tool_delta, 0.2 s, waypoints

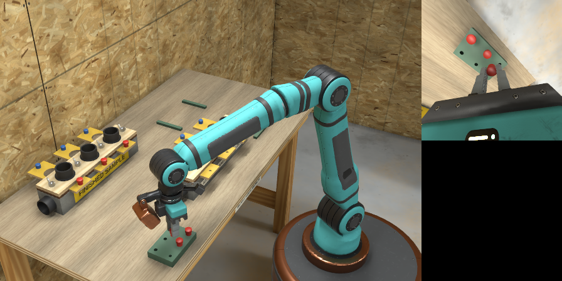R -116 1056 1110, 1 100 -1, 48 -1 -88, 21. Base. Camera 1157, 0 56 83, 100 1 0

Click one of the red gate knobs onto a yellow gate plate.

R574427459501500536479 B500499500
